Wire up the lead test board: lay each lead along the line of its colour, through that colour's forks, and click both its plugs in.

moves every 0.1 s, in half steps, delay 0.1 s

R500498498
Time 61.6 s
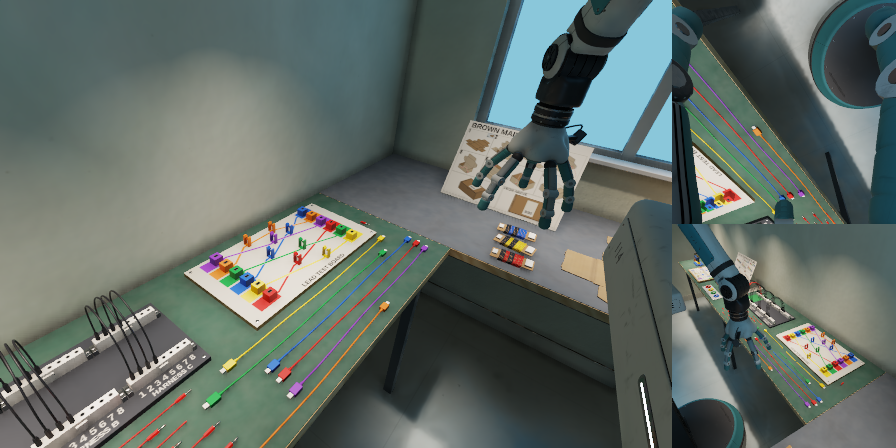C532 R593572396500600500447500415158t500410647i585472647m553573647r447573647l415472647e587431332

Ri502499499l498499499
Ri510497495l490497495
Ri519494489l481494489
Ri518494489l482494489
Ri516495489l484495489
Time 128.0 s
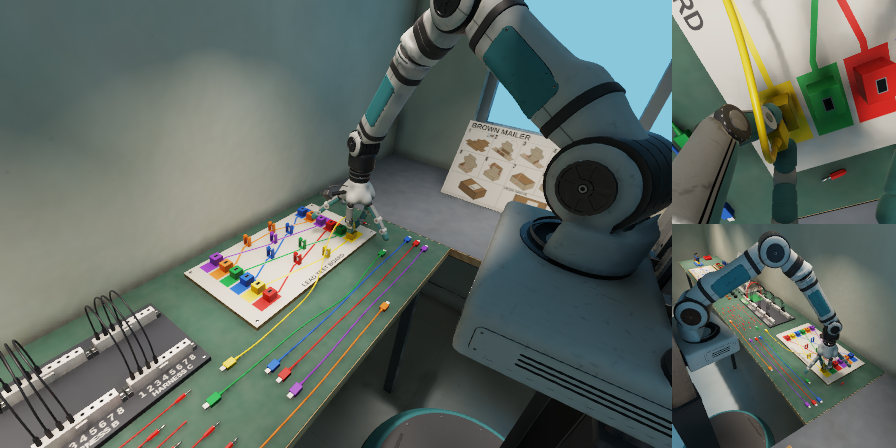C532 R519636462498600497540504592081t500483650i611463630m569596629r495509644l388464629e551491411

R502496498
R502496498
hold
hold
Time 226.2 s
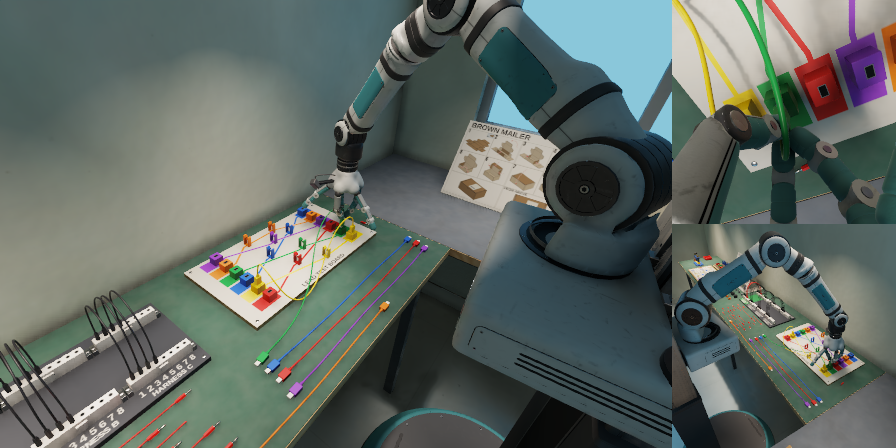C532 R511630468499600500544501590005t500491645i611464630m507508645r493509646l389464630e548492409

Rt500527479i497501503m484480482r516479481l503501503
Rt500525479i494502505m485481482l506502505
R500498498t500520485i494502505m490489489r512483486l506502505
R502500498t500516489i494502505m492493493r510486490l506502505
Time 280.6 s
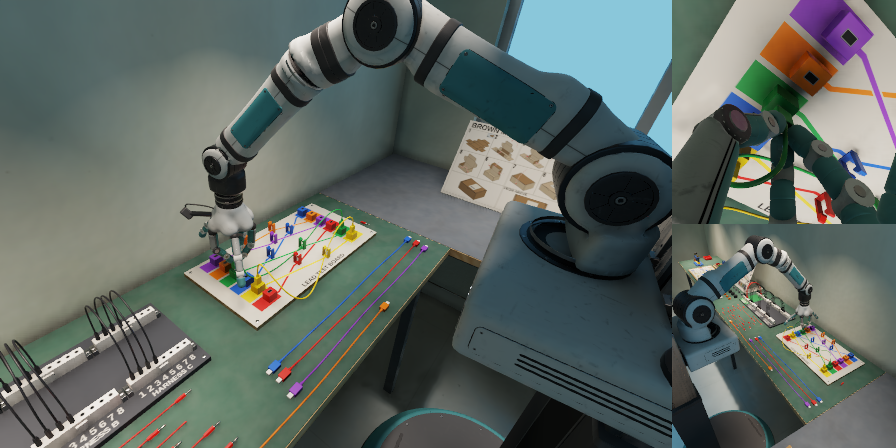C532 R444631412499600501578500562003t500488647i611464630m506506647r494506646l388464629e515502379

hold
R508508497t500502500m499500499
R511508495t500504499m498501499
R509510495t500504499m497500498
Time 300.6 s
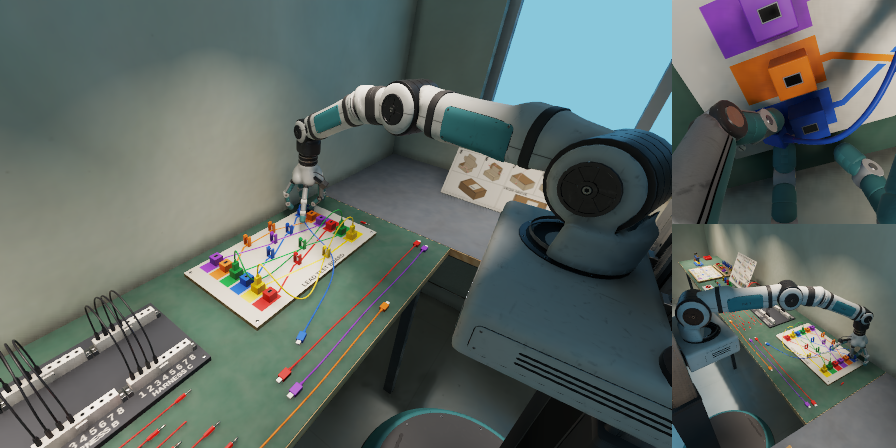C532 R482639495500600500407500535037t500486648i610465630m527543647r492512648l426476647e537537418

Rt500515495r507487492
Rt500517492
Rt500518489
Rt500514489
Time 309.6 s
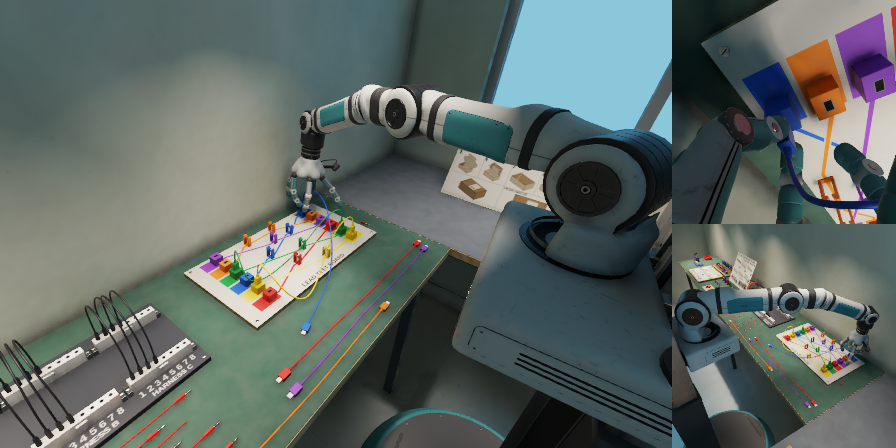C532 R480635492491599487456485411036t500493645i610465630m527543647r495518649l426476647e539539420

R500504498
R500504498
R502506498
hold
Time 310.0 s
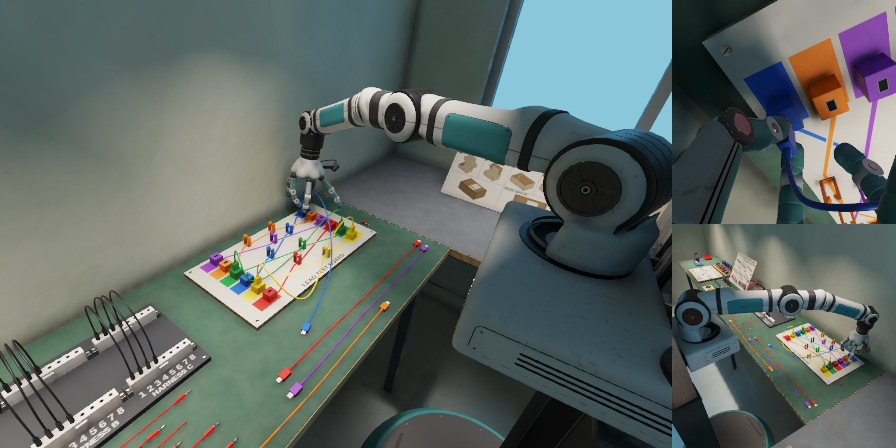C532 R480635493491599487456485411036t500493645i610465630m527543647r495518649l426476647e539541420

hold
R502500498
hold
R502500498
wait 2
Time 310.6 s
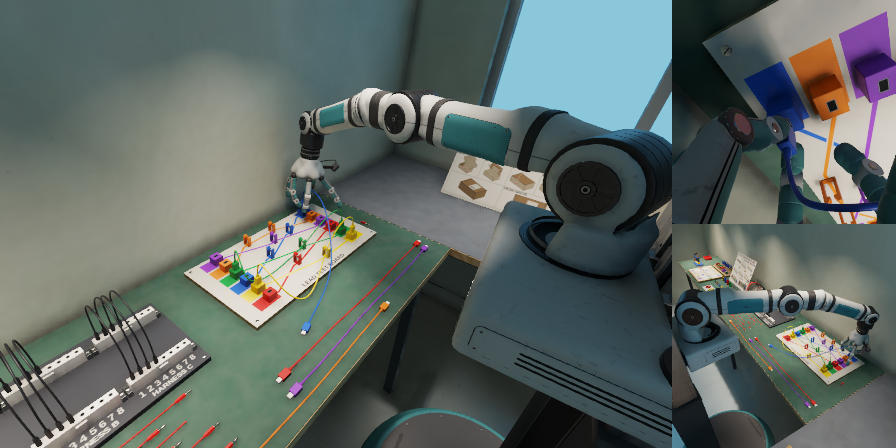C532 R480635493491599487456485411036t500493645i610465630m527543647r495518649l426476647e539542420

Rt500493500m497489501r496506500
Rt500490500m498492502
Rt500490499m497492502r496506500
Rt500495500m495492500r495505500
Rt500500502m494491500r495500500
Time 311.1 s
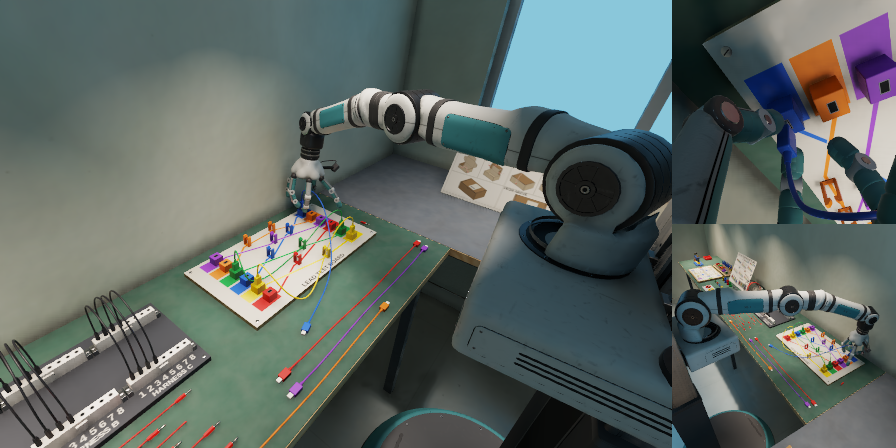C532 R480635493491599487456485411040t500484644i610465630m525536649r492523648l426476647e539542420

Rm494490499r495498499
Rm494490499r496497499
Rm493490498
hold
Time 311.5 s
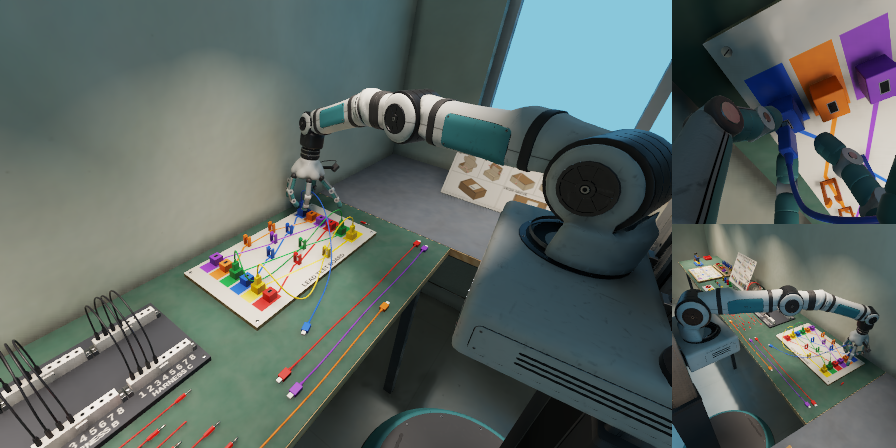C532 R480635493491599487456485411033t500484646i610465630m518525649r486522648l426476647e539542420

hold
hold
R502492498
R502486496502500498500r499500499
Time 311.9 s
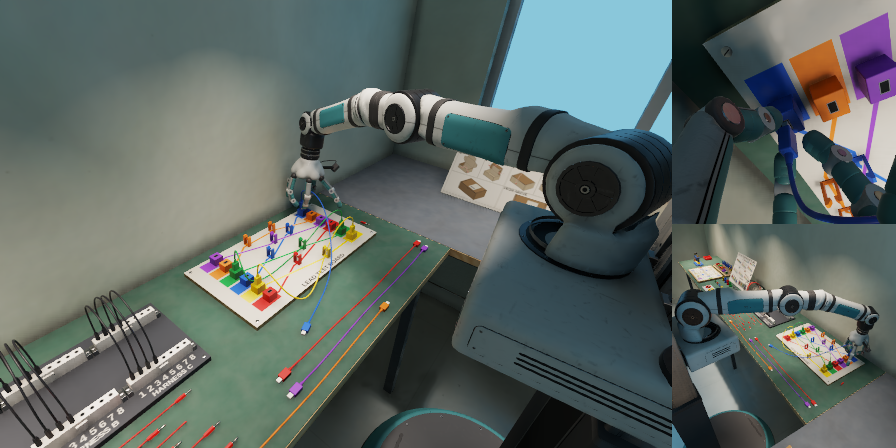C532 R480635493491599487456485411027t500484646i610465630m513518647r485522647l426476647e539542420

R499482494511500491500
R495482491524500484500
R495480489521500488500
R495480489509500495500
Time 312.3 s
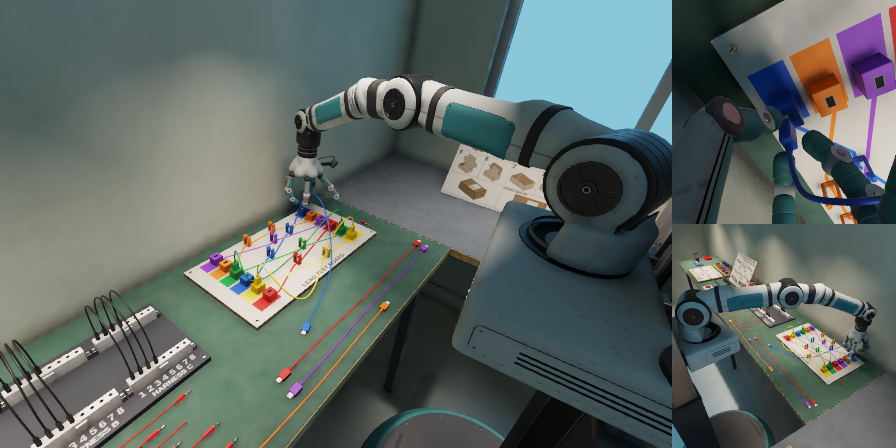C532 R480633493497600496456495411027t500484646i610465630m513518647r485522646l426476647e537532418

R500486496
hold
hold
R500498498
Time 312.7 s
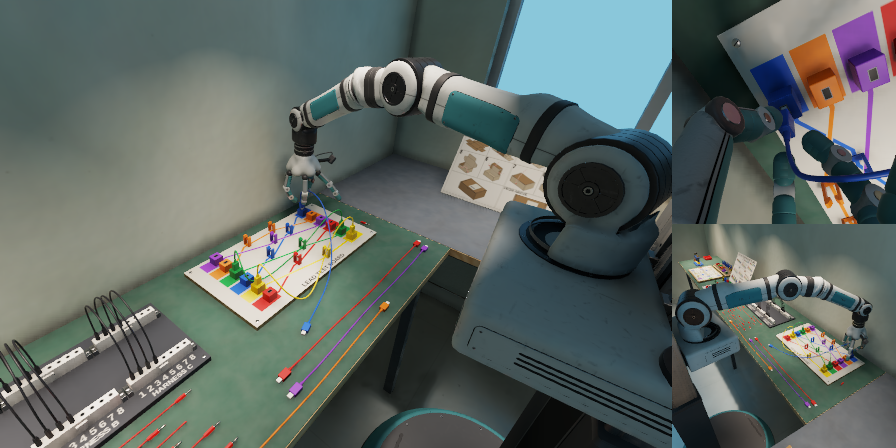C532 R479630492500600500455500410027t500484646i610465630m513518647r484522646l426476647e536527416

hold
Rt500503500m498497499r502496500
Rt500506501m494492500r506492501
Rm494492500
Rt500503500m494492499r506492500
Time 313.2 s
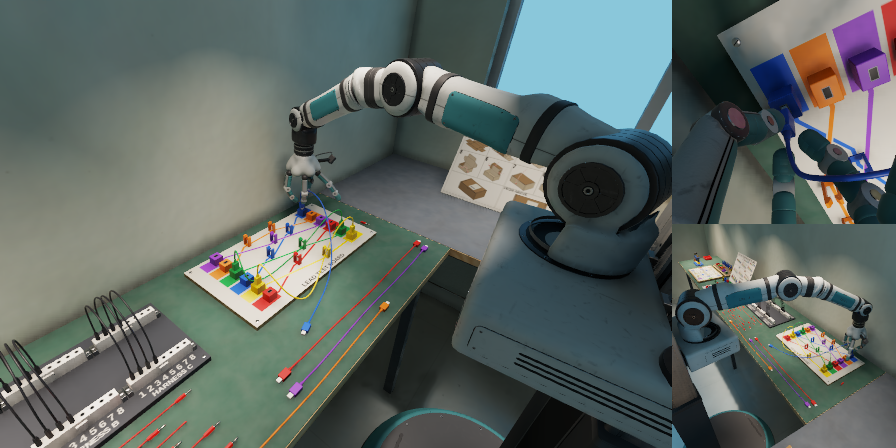C532 R479630492500600500455500410018t500488647i610465630m510514647r487517647l426476647e536528416

Rm495494499r506492499
Rr506492499
Rm497496500r506492499
Rm495497499r507493498
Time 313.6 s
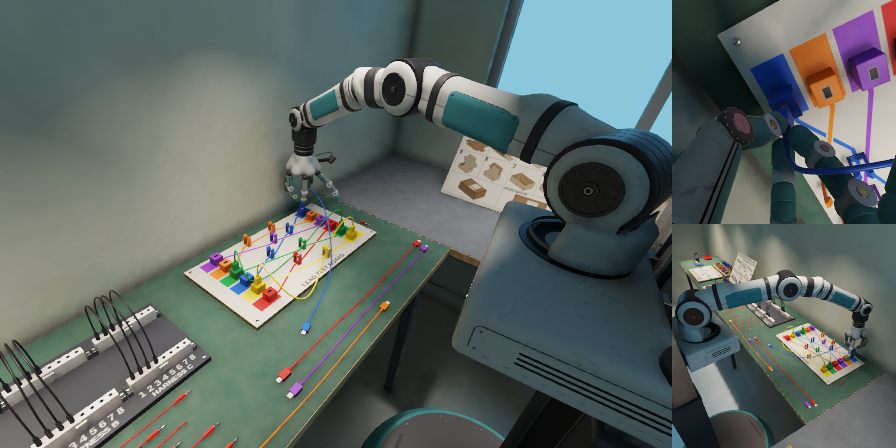C532 R479630492500600500455500410005t500490647i610465630m507507647r492509648l426476647e536528416

Rm493497498r508493497
Rm493498498r509493496
Rm493500497r509495494
Rt500503499m496500498r506498496
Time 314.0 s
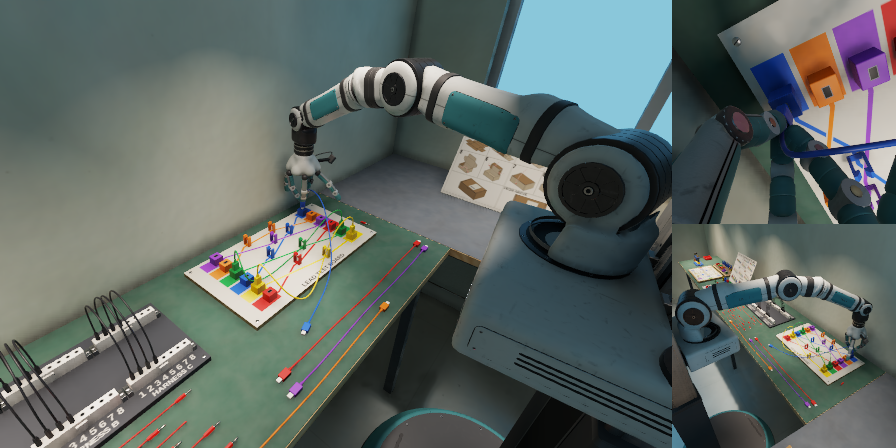C532 R479630492500600500455500410001t500488647i610465630m504505647r495504648l426476647e536528416

Rt500504498m499501499r502501498
Rt500505497m500500499r501501499
Rt500505497r501501499
Rm501499500
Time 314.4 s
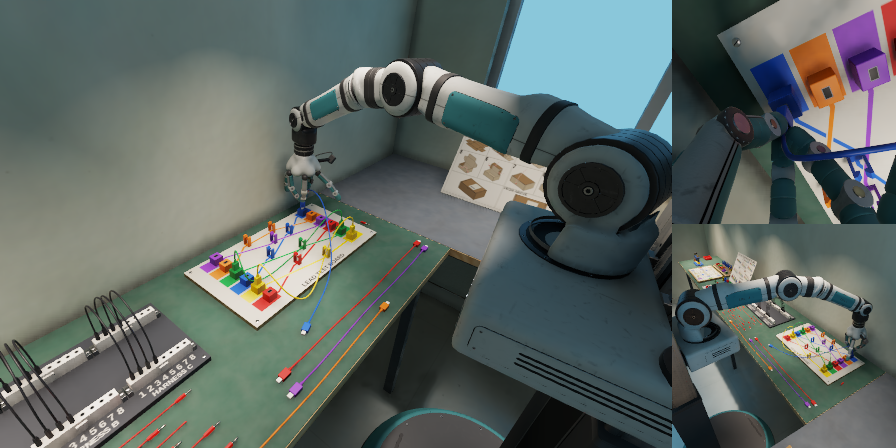C532 R479630492500600500455500410001t500490646i610465630m504507647r495506647l426476647e536528416

R504502498r502501499
R506504501t500503498m502498499r503500498
R506508499t500502499m502497499
R504510498r502499499
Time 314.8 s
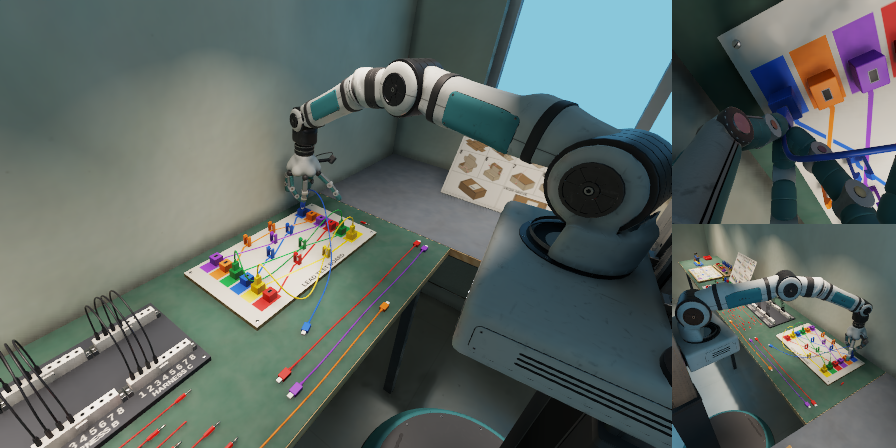C532 R479630492500600500455500410002t500491646i610465630m505507646r495507646l426476647e536528416

R502512496
R502512496
R504512496
Rt500499501m499501501r500499501
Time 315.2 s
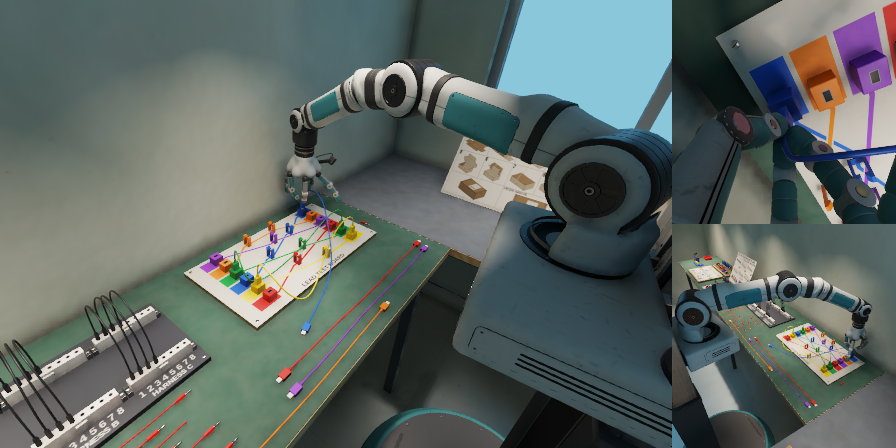C532 R479631492499600500455500410001t500491646i610465630m505506646r496507646l426476647e536528416

Rt500498501m498501501
Rm497502502r499499502
Rt500499501
Rt500501500m498503502r499500501
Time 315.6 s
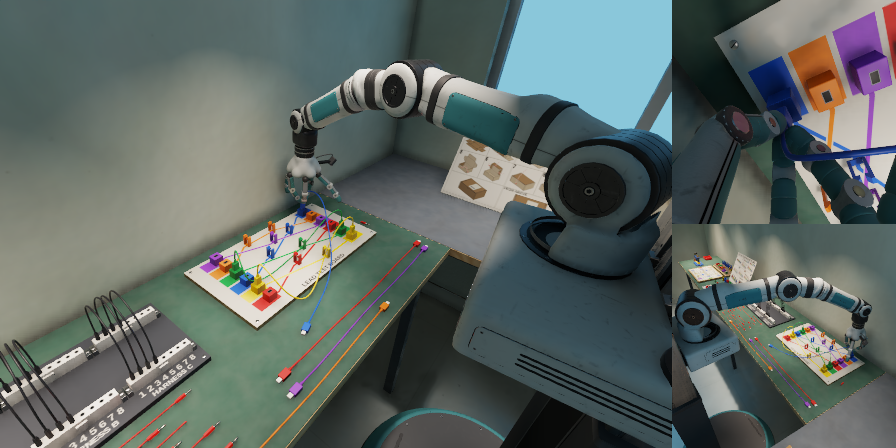C532 R479631491499600500456500410002t500489647i610465630m504506647r495506647l426476647e536528416

hold
R502512498
R502516496t500501499m501501499r501500499
R504518496m503503499r502501498
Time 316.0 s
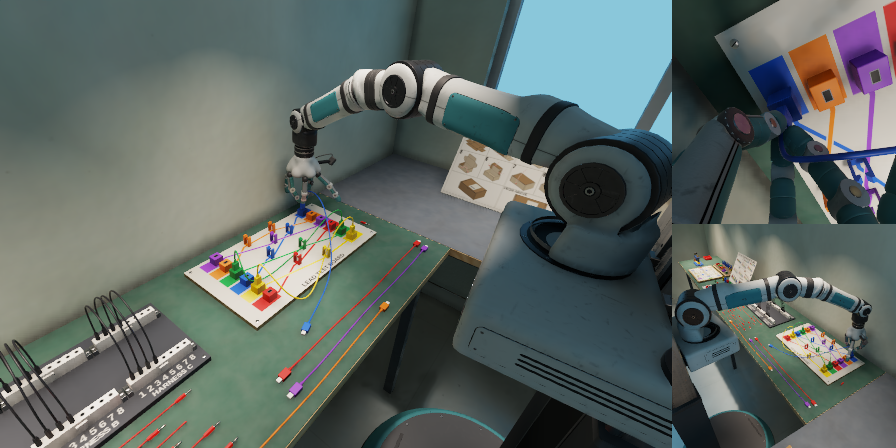C532 R479631491499600500456500410001t500489647i610465630m503506647r494506647l426476647e536529416

R506518497t500501499m505505501r503502498
Rt500502498m504505500
Rm503504502
Rt500502499m503504503r502501501
Rt500502500m498498502r503498501
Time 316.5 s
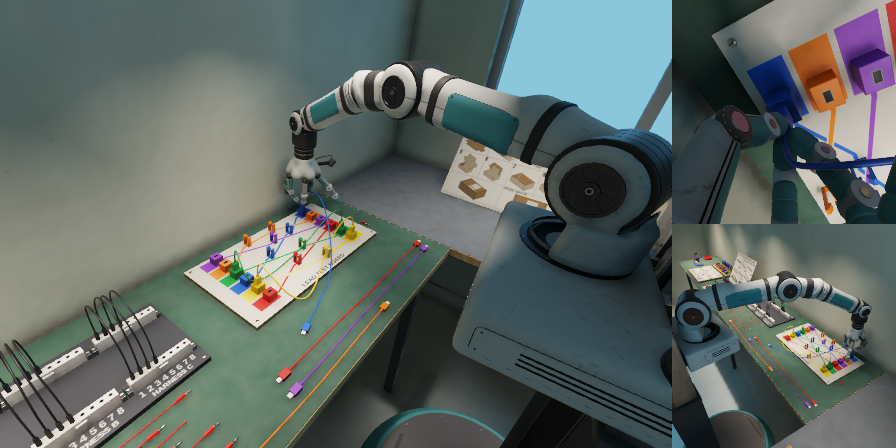C532 R479632491499600500455500410003t500490646i610465630m506507645r496507645l426476647e535529416

hold
R506516497t500500501m499499501r499499501
R508520499m499500501r499500501
R508522499m499501501r498501501
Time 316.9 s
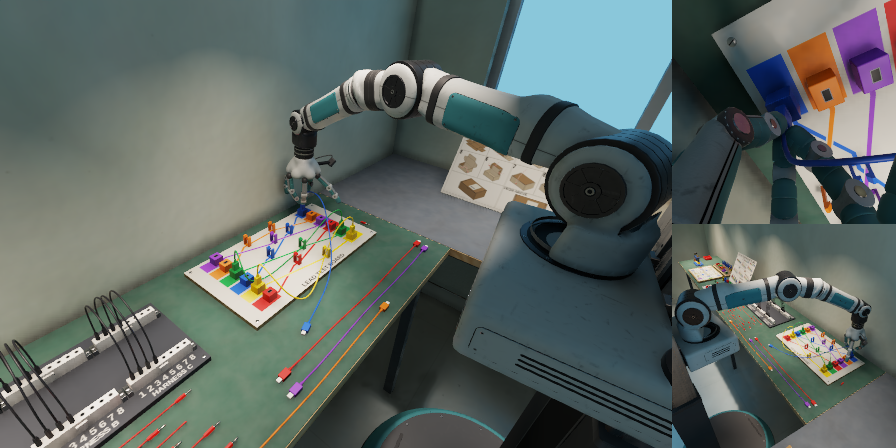C532 R479632491499600500455500410001t500490647i610465630m505506646r496506646l426476647e535529416

R508524499t500501499m499502502
Rt500502498r498502502
Rt500503496m500504502
Rt500504496m501505503r499504503
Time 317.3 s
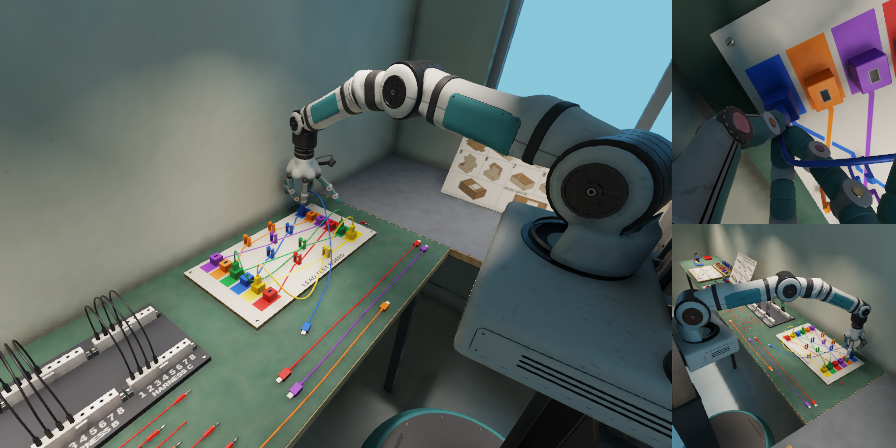C532 R479632491499600500456500410001t500489647i610465630m504505646r495506646l426476647e535529416

hold
R506520499500500498500
R504508498t500500502m501501500r500501500
R502500498t500499504
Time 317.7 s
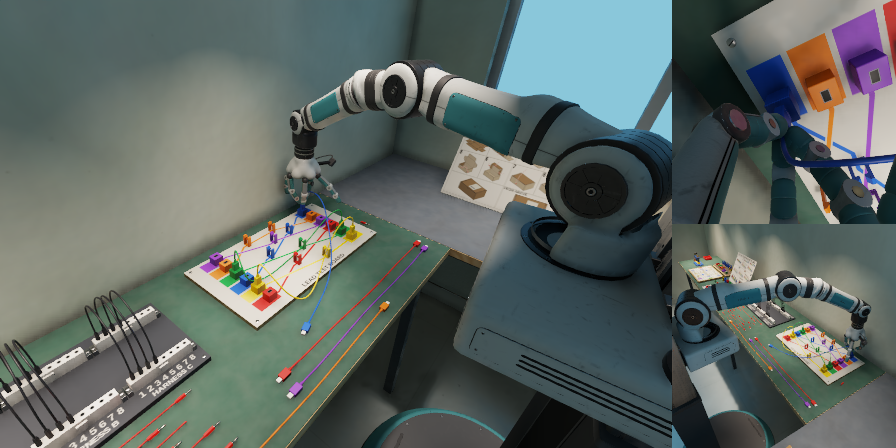C532 R479632491499600500456500410001t500490645i610465630m504506647r495506647l426476647e535529416

R502500498m502501499r501500499
Rt500500502
Rt500501500m501500500r502499500
R502498498t500501498m499499500r502498500
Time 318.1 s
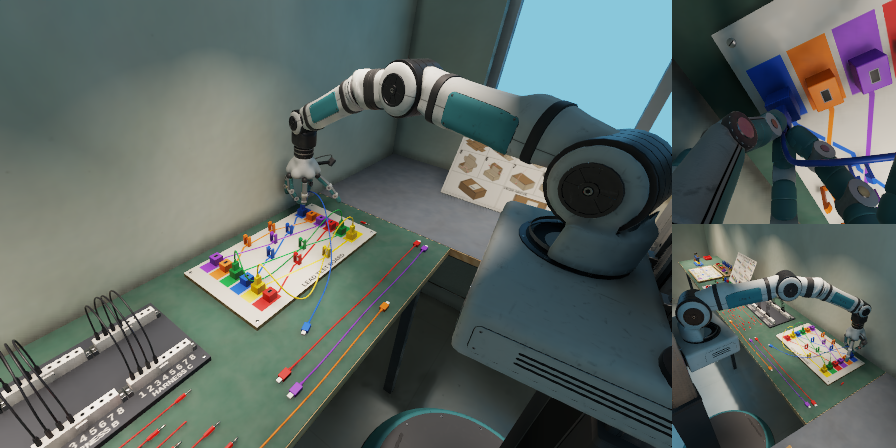C532 R479632491500600500456500410004t500489649i610465630m507507646r495507647l426476647e535528416

Rt500487500m505509501r494508501
Rt500487499
Rt500486498m504509500
Rt500490499m505508500r494508500
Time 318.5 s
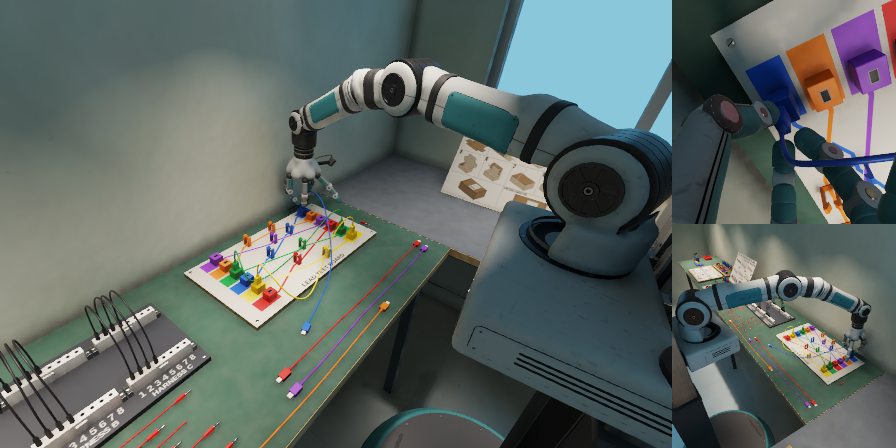C532 R479632491500600500456500410020t500479648i610465630m510514647r490513647l426476647e535528416

Rt500495500m505507500r494508500
Rt500499500r496506499
hold
hold
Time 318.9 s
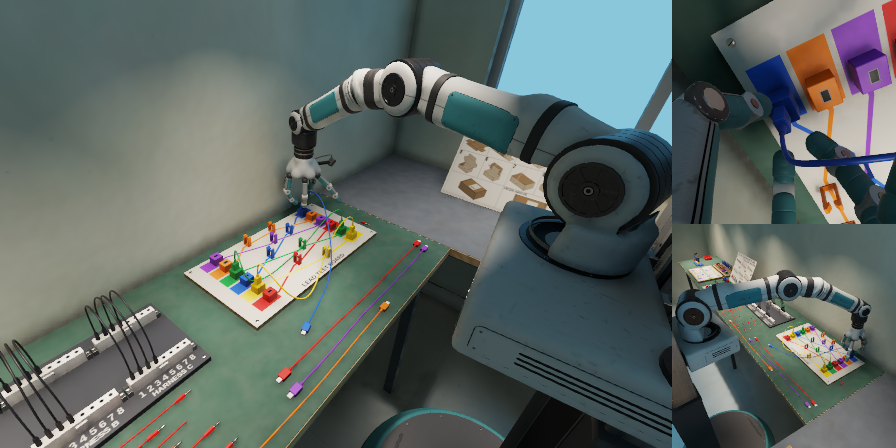C532 R479632491500600500456500410037t500472647i610465630m515521647r485520647l426476647e535528416

Rt500501500
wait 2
R502472498
R502442498
R502418496
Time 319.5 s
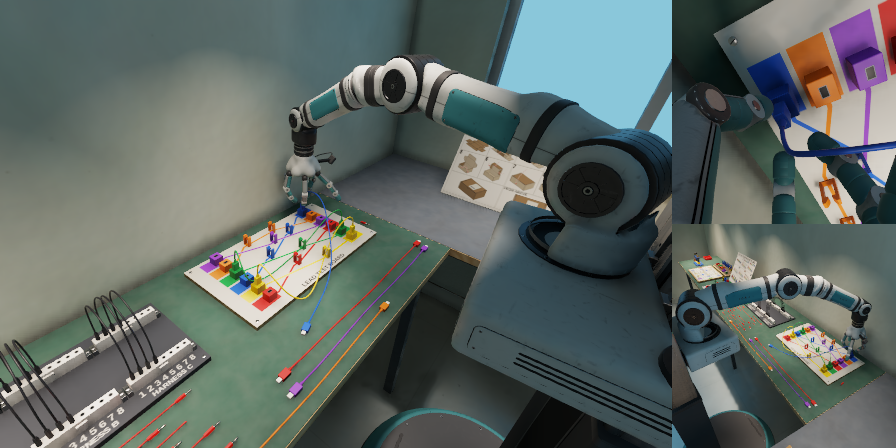C532 R479628491500600500456500410037t500473647i610465630m516522647r485521646l426476647e535526416

R505410494
R515410488
R531422477
R542442468
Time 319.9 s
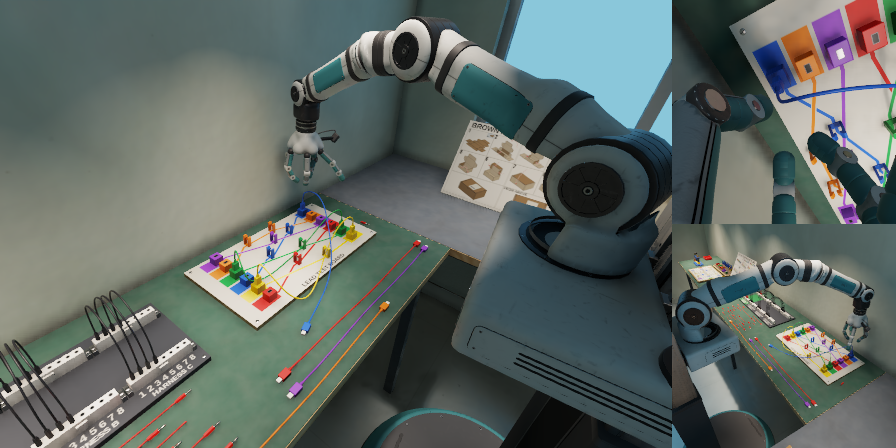C532 R481610489500600500456500410037t500473647i610465630m516522647r485521646l426476647e538511413

R544464466
R531482477
hold
hold
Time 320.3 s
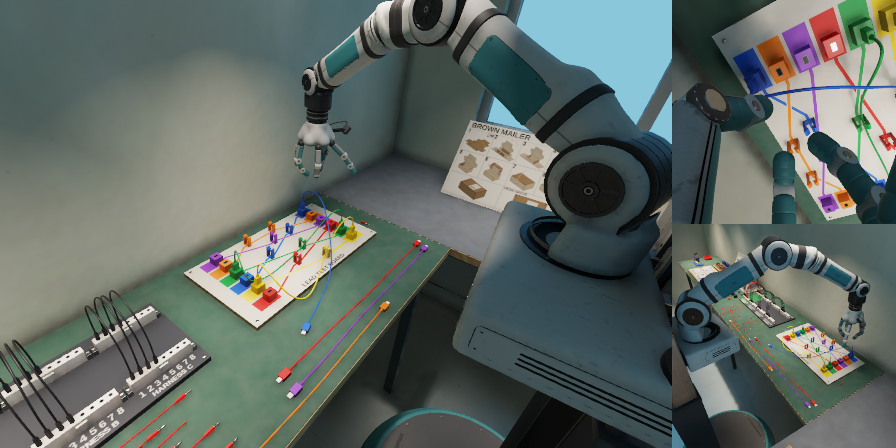C532 R488603484500600500456500410037t500473647i610465630m516522647r485521646l426476647e543496409

hold
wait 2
Rt500506500m496495500r497505499l493498499
Rr493510504l488496496
Rr493510504l488496496
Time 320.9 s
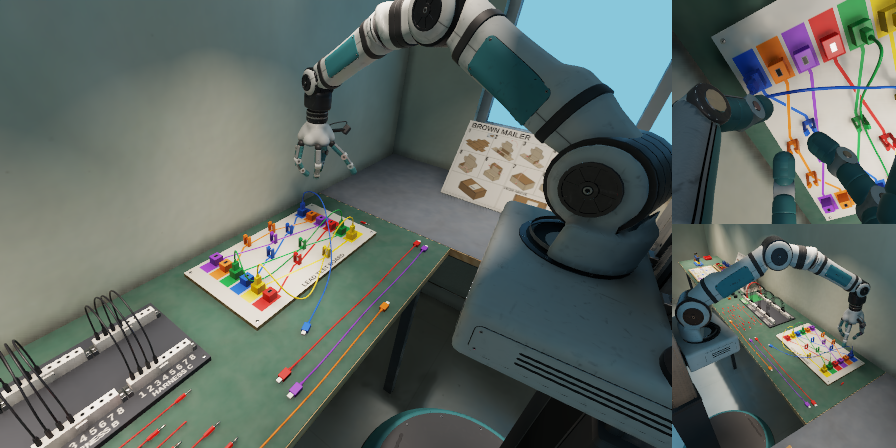C532 R488603484500600500456500410036t500475647i610465630m515521647r484522646l424475647e543496409

Rr492510503l488496495
Rr492510502l488496495
Rr492510502l488496494
Rr492511501l489496494
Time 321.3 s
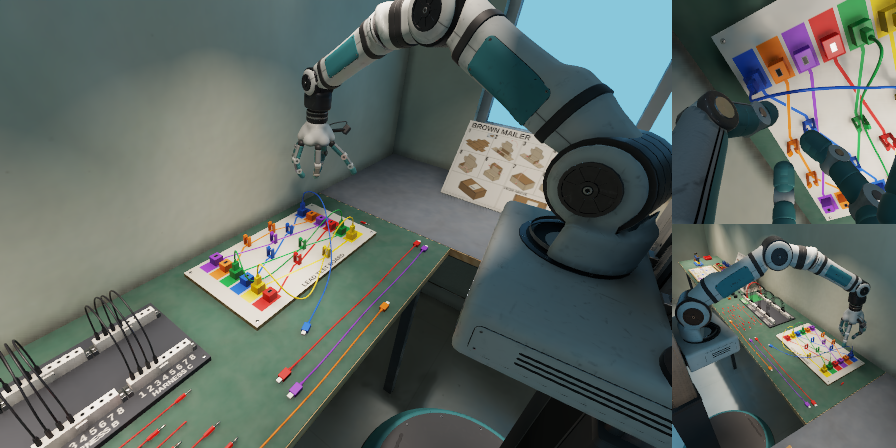C532 R488603484500600500456500410040t500479647i610465630m512517647r475534650l409470641e543497409

Rr492511501l490497494
Rr492511500l492498495
Rr492511500l494498496
Rr492511499l496498497
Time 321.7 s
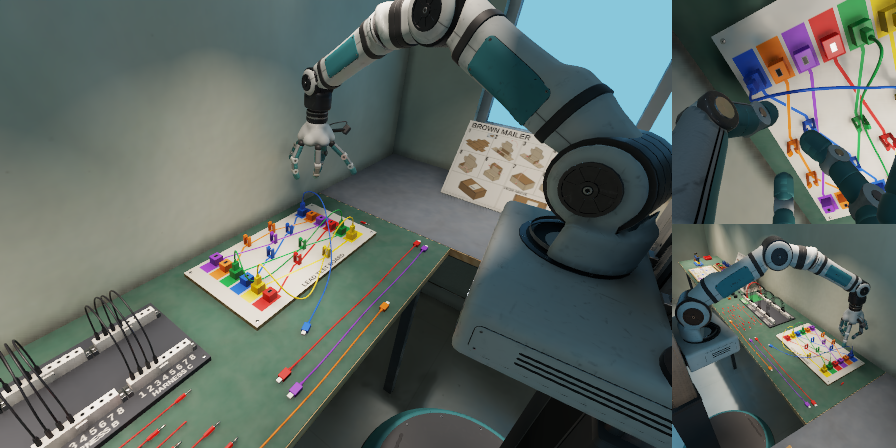C532 R488603484500600500456500410051t500479647i610465630m512517647r465547652l397467634e543497409

Rr492511498l496499498
R501500494500502500500r492511498
R501502468500512500500r492511497l497499498
R502504438500526500500r492511496l497499498
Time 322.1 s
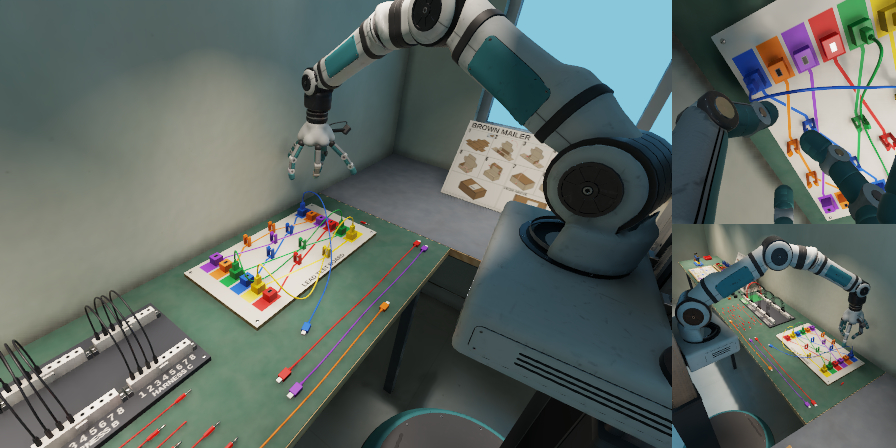C532 R488603483500600500455500411062t500479647i610465630m512517647r456561650l391465631e542496409

R503506412502536500500r493511496
R503510398502542500500r493510495
R503510392500546500500r493510495
R503512392500546498500r493510494
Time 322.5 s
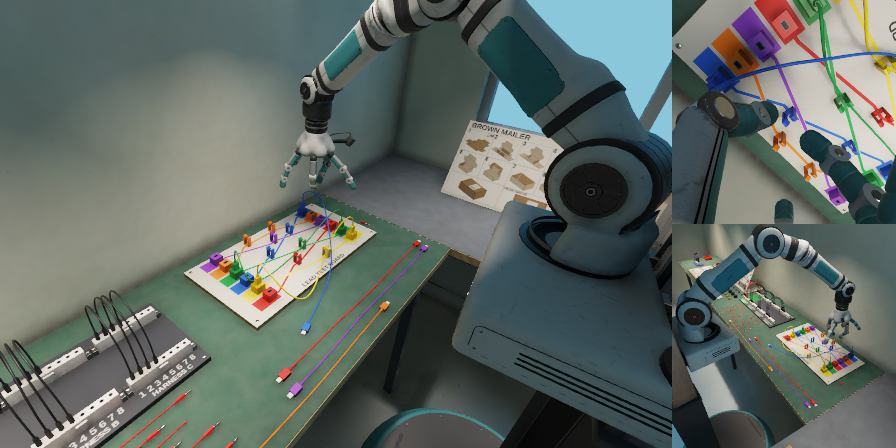C532 R489605466500600501434501425072t500479647i610465630m512517647r447574646l388464629e543486400

R503512392500546498500r493510494
R505512392500546500500r493509493
R505510392500546500500r495507494
R503510392500548500500r496506495
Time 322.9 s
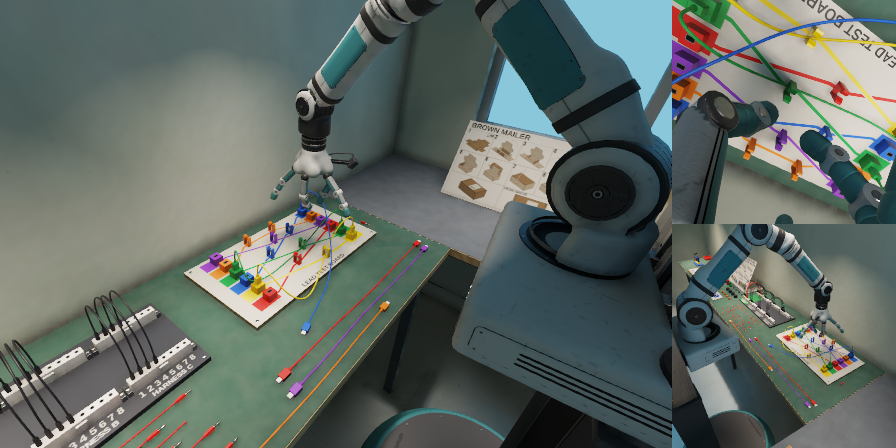C532 R489608442501600502412502452082t500479647i610465630m512517647r438585639l388464629e543476389

R503510394498548500500r496506494
R503512394498548500500r496506494
R505512394498548500500
R505512394500548500500
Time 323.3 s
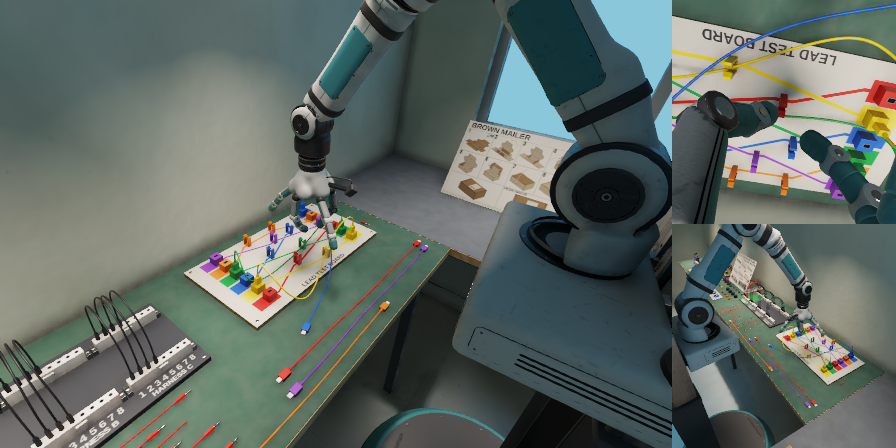C532 R489611419502600502401502487088t500479647i610465630m512517647r433592632l388464629e542471379

R505520396500548498500
R505528398498548498500r499501499
R506542402498550500500
R507552410498550500500
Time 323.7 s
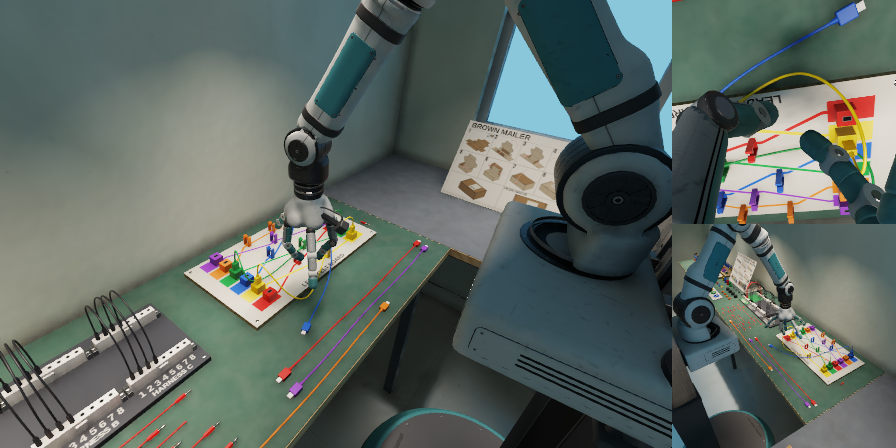C532 R490616396504600501403503523089t500479647i610465630m512517647r432595630l388464629e539469370

R506564422498544500500
R505570436498536500500
R506568464498524500500
R503556488
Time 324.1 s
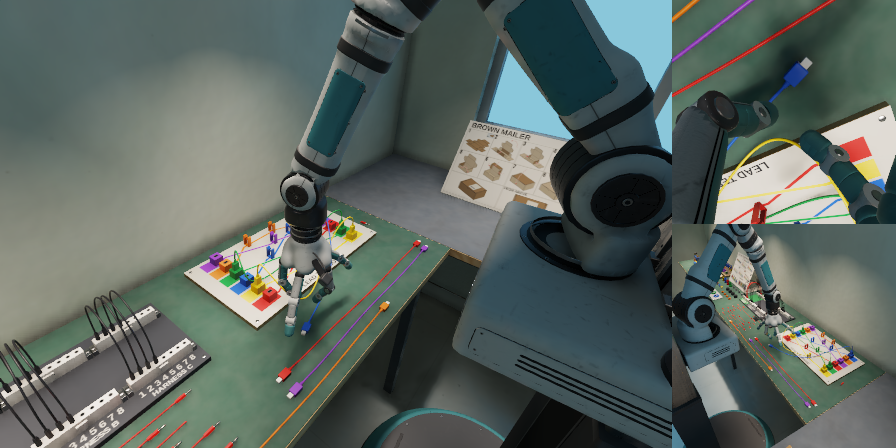C532 R491630378505600500416504554090t500479647i610465630m512517647r431596629l388464629e530475365

R502532500500502502500
hold
hold
hold
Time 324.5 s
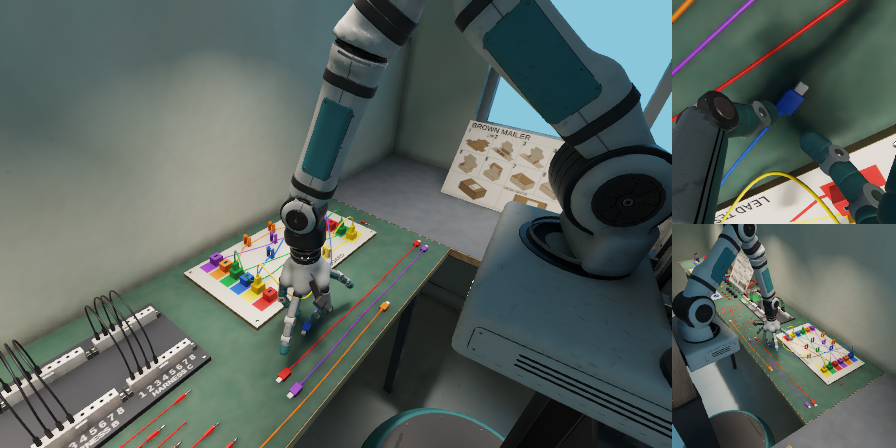C532 R491638376504600499418504558090t500479647i610465630m512517647r431596629l388464629e525480366

hold
hold
hold
R502498502
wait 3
Rr503496504
Rr506491508
Rr506491508
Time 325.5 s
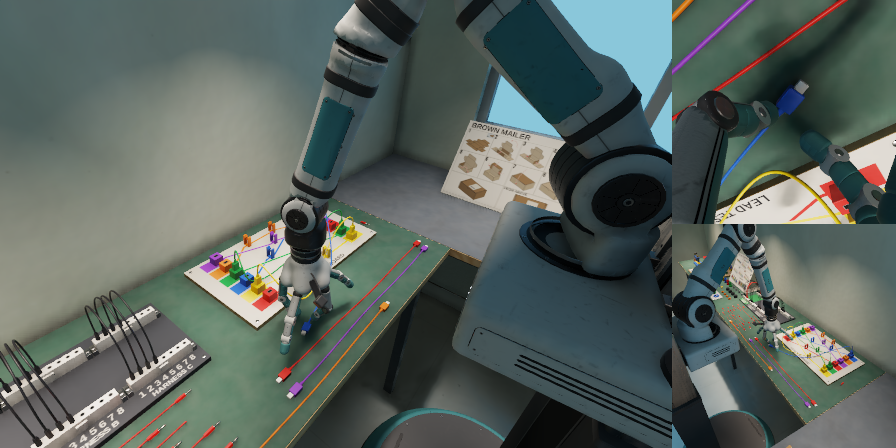C532 R491638377504600499418504558090t500479647i610465630m512517647r431595630l388464629e525480366

Rr507491508
Rr507490507
Rr507490507
Rr507490506
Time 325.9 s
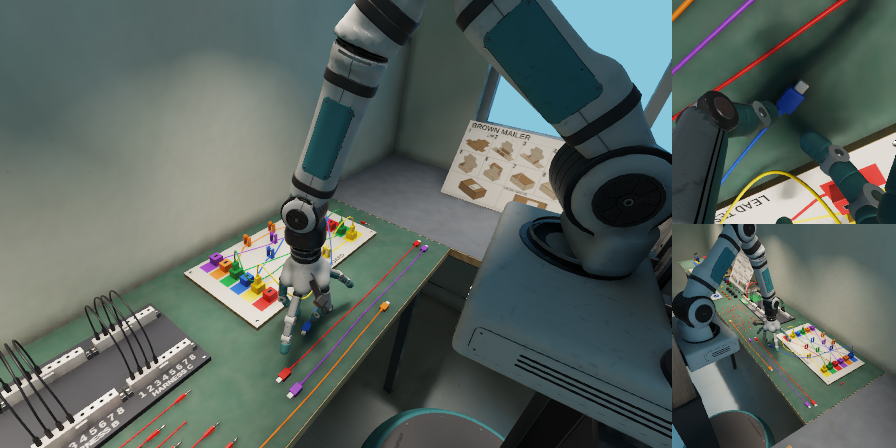C532 R491638377504600499418504558080t500479647i610465630m512517647r439584640l388464629e525480366

Rr507490506
Rr507490505
Rr507490504
hold
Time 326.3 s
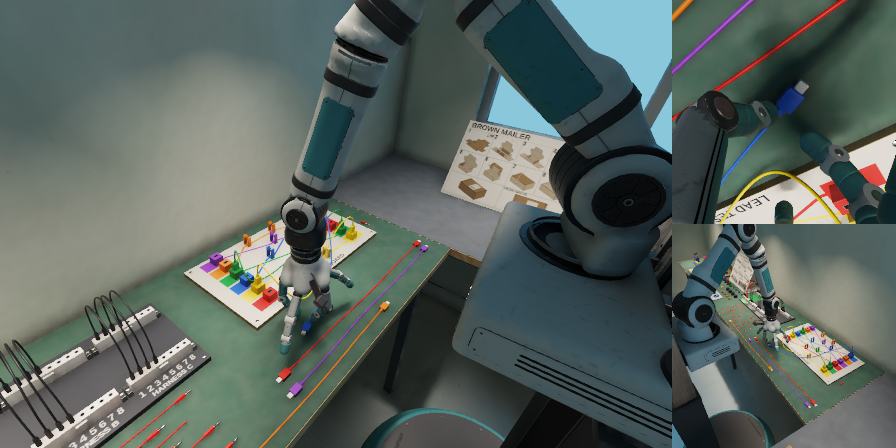C532 R491638377504600499418504558071t500479647i610465630m512517647r448572647l388464629e525480366

Rr504494502
Ri501499499r499502498
Rr503496501
Rr503496501
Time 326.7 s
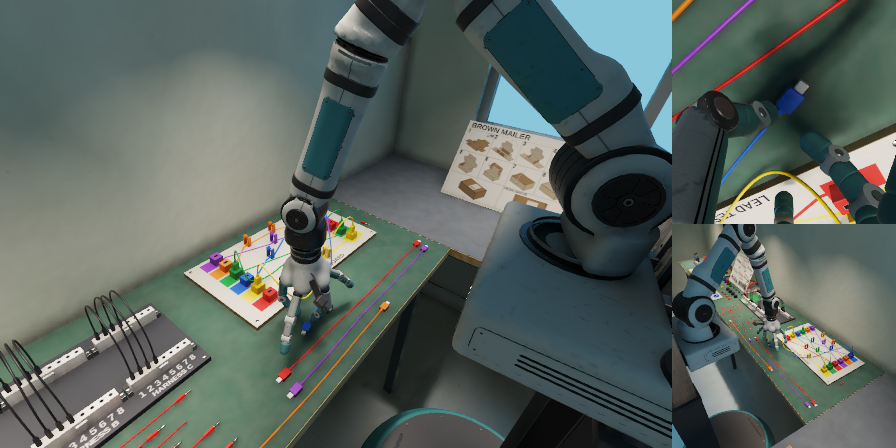C532 R491638377504600499418504558065t500479647i610464630m512517647r453565649l388464629e525480366

Rr504494501
Ri501500499r503496500
Rr502497500
Rr503497500
Rr503496500
hold
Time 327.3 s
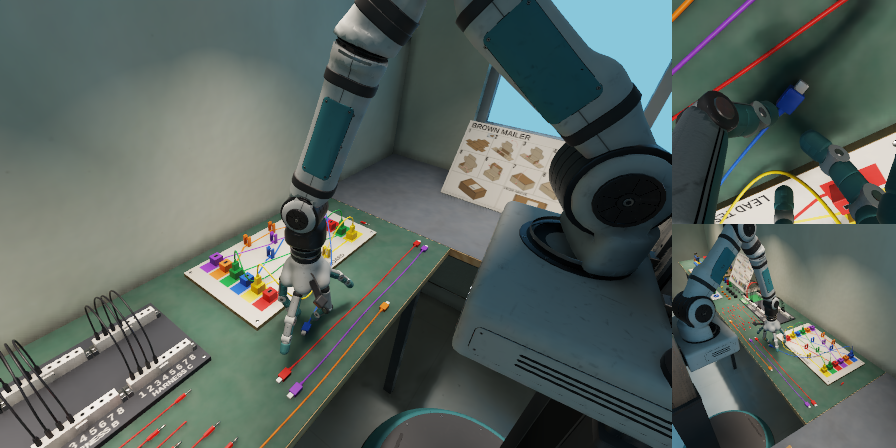C532 R491638377504600499418504558058t500479647i610464630m512517647r459557650l388464629e525480366

Rr502497500
Rr502497499
Rr502497499
Rr502497499
Rr502497499
R504502500r502497499
R504520500504500498500r502497499
R504538500508502497500r502497499
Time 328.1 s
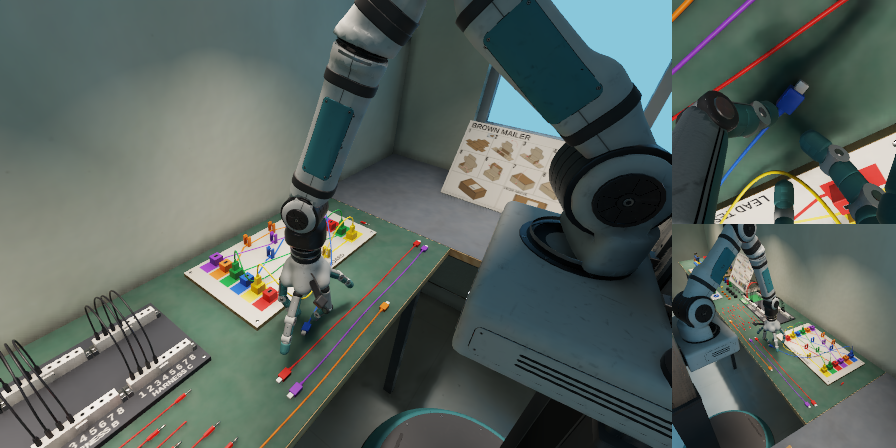C532 R491638377504600499418504558053t500479647i610464630m512517647r464550648l388464629e525480366

R504538498r502497499
R504528500504500500500
hold
R502502500500500500500
